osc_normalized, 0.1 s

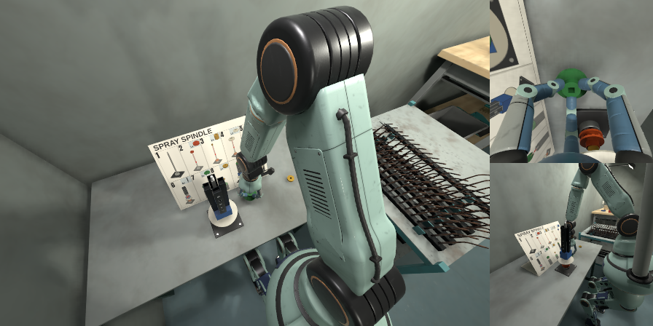R 320 32 36, 0 0 -100, -87 49 0, 24, tips 0 -21 147, 18 10 146, -16 10 147. Base. Camera 42 181 728, 51 -23 -83, -41 -91 0

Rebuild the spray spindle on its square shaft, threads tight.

[0.000, 0.000, 0.054, 0.000, 0.000, 0.000, 0.87, 0.000, 0.000, 0.000, 0.000, 0.000, 0.000, 0.000, 0.000, 0.000, 0.000, 0.000, 0.000]
